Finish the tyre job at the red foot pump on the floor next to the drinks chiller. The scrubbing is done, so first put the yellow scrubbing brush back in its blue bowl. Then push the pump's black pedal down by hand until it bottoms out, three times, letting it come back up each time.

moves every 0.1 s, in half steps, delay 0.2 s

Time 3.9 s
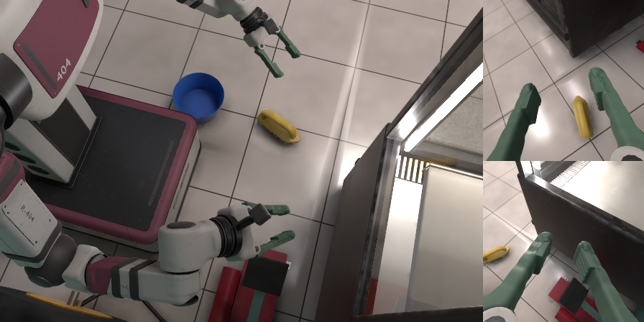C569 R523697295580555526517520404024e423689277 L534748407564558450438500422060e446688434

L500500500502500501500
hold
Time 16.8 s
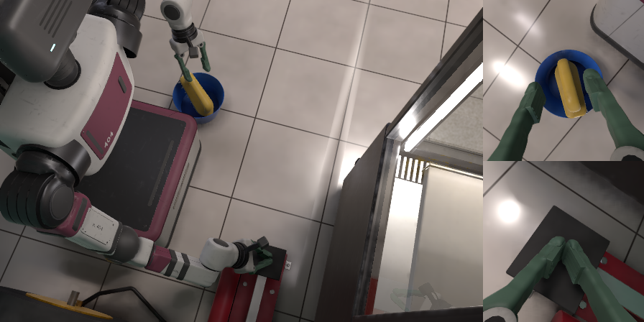C569 R524824295566575503506499400000e433757295 L472787425520591465418496443048e425701475

R489452501504500498500
R489430494504500495500
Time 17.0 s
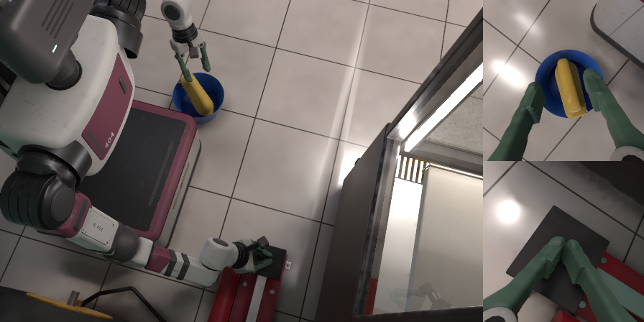C569 R524823295567575503506499400000e433758295 L472787425520591465418496443048e425701475

R488422486503500493500
R489420478503500493500
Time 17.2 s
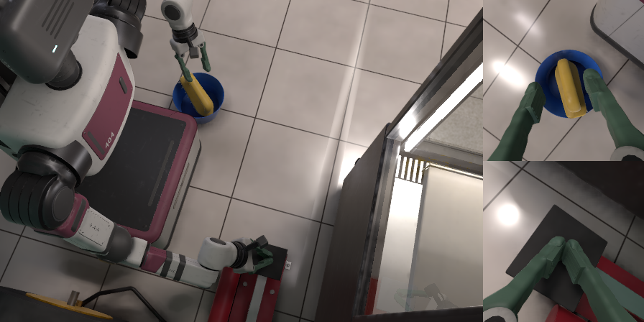C569 R523815294568573503506499400000e429758295 L472787425520591465418496443048e425701475

R490420471503500493500
R489420463502500491500
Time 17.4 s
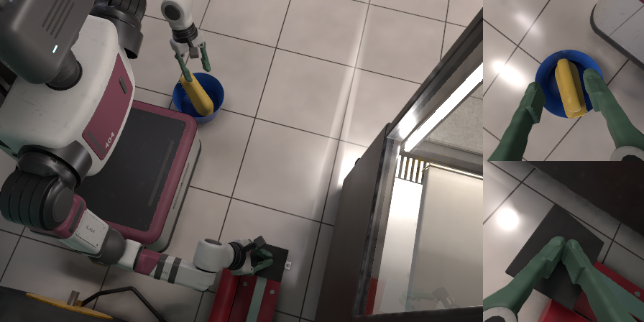C569 R522805292571571504506500400000e425759294 L472787425520591465418495443048e425700475

R489422456502500491500
R489428453502500491500
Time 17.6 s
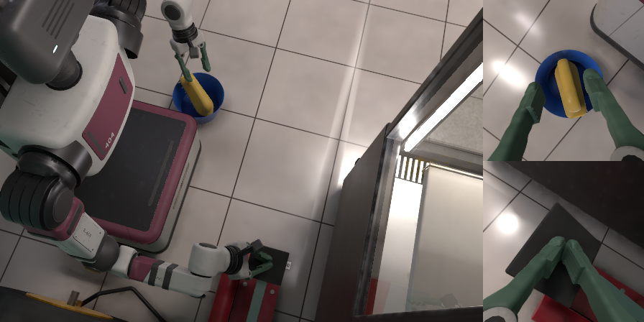C569 R521795288573569505506500400000e422759290 L472787425520592465418495443048e425700475

R491444457500500490500
R495466468
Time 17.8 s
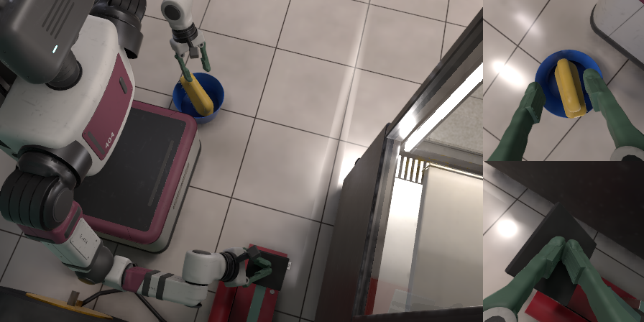C569 R520786283575566505507501400000e419758284 L472787425520592465418495443048e425700475

R502494491
R506518515499500502500
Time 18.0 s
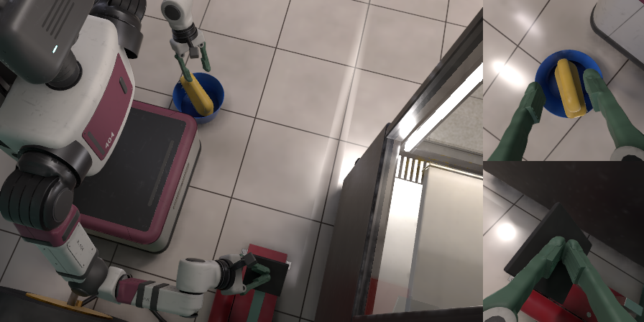C569 R518781279576564506507501400000e417756277 L472787425520592465418495443048e425700475

R508544532499500504500
R509564543499500507500
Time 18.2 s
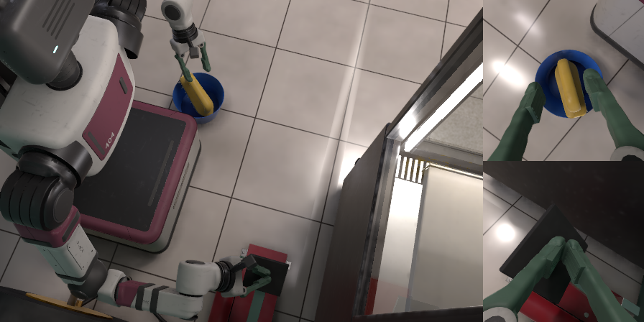C569 R519781279577564506507500400000e417755276 L472787425520592465418495443048e425700475

R510582549500500510500
R510594549501500511500
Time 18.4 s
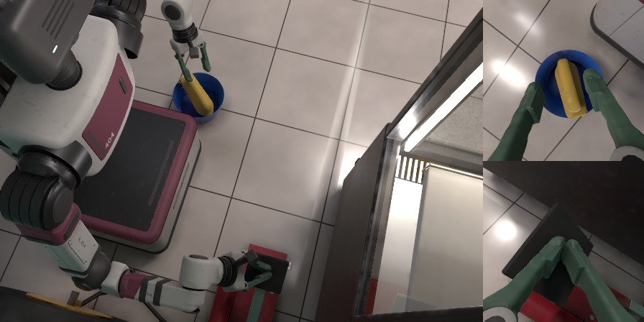C569 R520786283576565505507500400000e418757280 L472786425520592465418495443048e425700475

R506600543501500511500
R503602538500500513500
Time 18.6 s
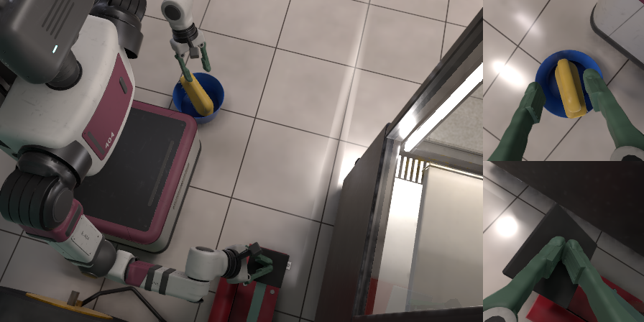C569 R522795288574568504506500400000e420758287 L473787425520592465418496443048e425700475

R499596530502500514500
R495588522503498512500
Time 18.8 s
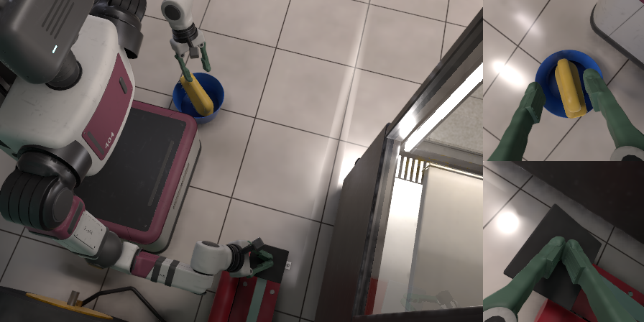C569 R523805292572570504506499400000e423759292 L472787425520592465418496443048e425700475

R493574518501498511500
R492562514
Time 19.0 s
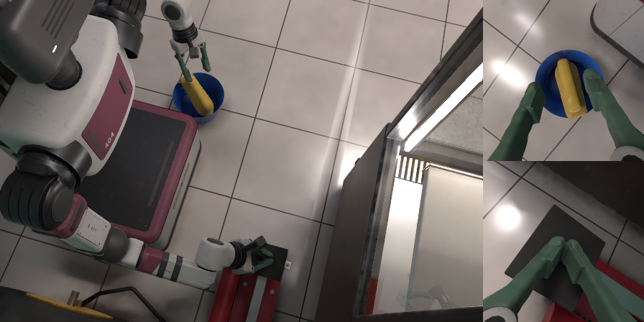C569 R523814294569572503506499400000e426759295 L472787425520592465418496443048e425700475

R491552511502500510500
R490544510
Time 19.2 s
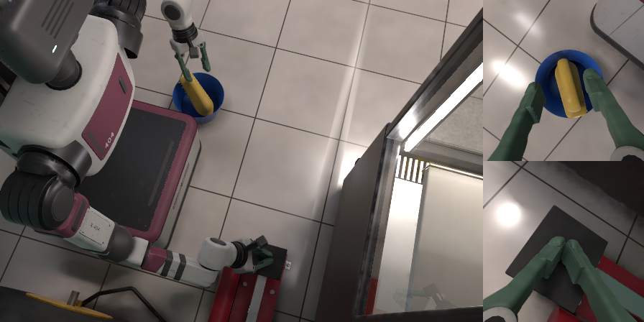C569 R524820295568573503506499400000e430758295 L472787425520591465418496443048e425700475

R490534510
R489528507
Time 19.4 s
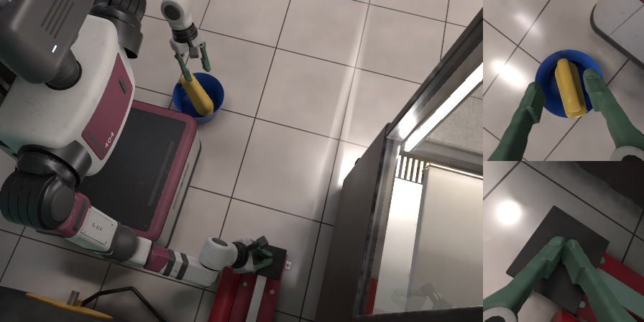C569 R524823295567574503506499400000e432758295 L472787425520591465418496443048e425700475

R489530507504500508500
R488532508
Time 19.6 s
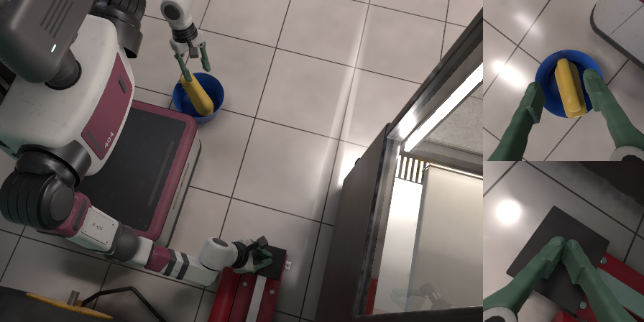C569 R524824295567574503506499400000e433757295 L472787425520591465418496443048e425700475

hold
hold
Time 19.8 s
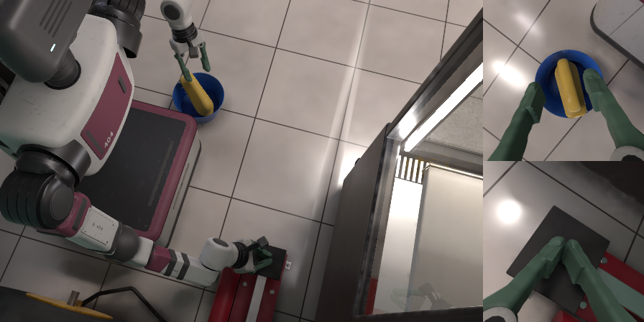C569 R524824295566575503506499400000e433757295 L472787425520591465418496443048e425700475

R489512507503498505500
R491488505503498503500
R490452500503500497500
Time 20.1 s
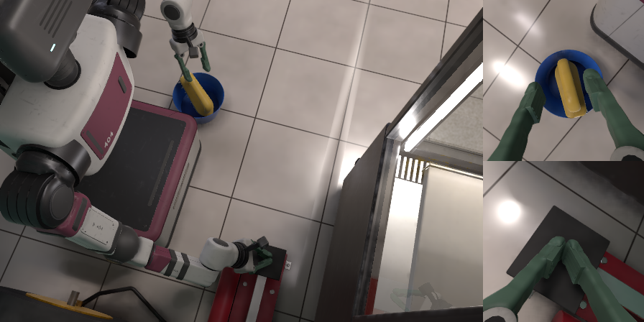C569 R524824295567575503506499400000e433757295 L472787425520591465418496443048e425701475

R489428494502500494500
R488422486503500493500
